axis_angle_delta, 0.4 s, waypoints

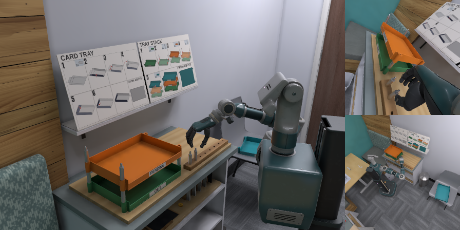R 381 -342 921, 18 9 -98, 87 45 20, 34, tips 15 22 124, 21 71 125, 4 71 125, -13 72 122, -28 74 109. Base. Camera 172 913 1566, 23 -90 -36, -97 -25 0

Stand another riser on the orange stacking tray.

position: 0.0 0.0 -1.4; rotation: -0.74 -0.47 -0.48 0.1; gripper: 2.6; thumb: 0.0 0.4 0.0; index: 0.0 -0.5 0.0; middle: 0.0 -0.5 0.0; ring: 0.0 -0.5 0.0; little: 0.0 -0.5 0.0
